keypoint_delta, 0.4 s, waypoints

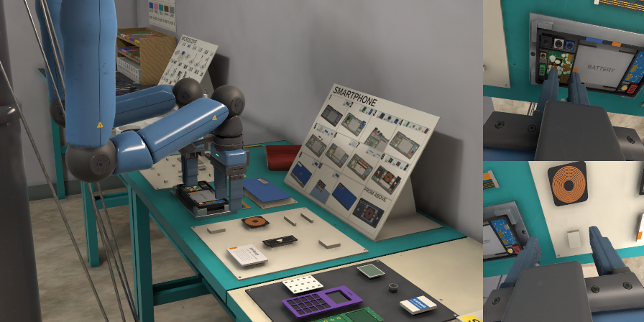R -30 519 1330, 0 100 0, 41 0 -91, 70. L -131 536 1512, 0 100 0, 39 0 -92, 18. Base. Camera 585, 0 31 95, 100 0 0

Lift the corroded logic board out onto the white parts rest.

R500500500 L500506499500499498499500497 B500500500
